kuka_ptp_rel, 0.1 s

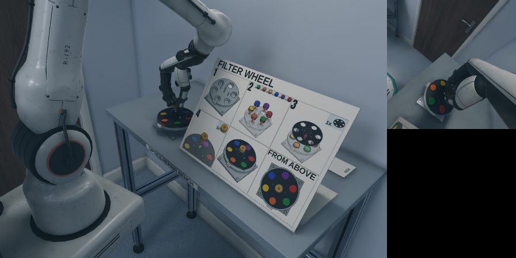R joints 10 13 111 20 76 -133, 531 49 960, -1 0 -100, 18 98 0, 14, tips 21 47 176, 34 84 179, 9 79 176, -15 61 79, -31 60 72. Torso joints 488. Base. Camera -191 -490 1408, 71 46 -53, 55 -84 0

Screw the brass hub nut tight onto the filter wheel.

PTP_REL {A1 0.04, A2 0.05, A3 0.17, A4 0.12, A5 -0.18, A6 -0.13}
GRIP(0.0)
